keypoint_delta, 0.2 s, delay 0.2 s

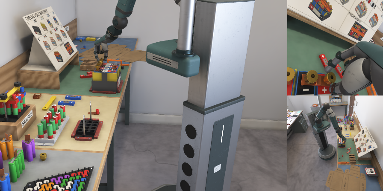R -205 478 1692, 1 100 0, -81 0 59, 5, tips 2 32 124, 30 58 125, 6 45 69. Base. Camera 1431, 1 37 93, 100 -4 0

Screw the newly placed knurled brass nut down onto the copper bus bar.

R500500500496500503504500497t512509499i493489497m500500499 B500500500
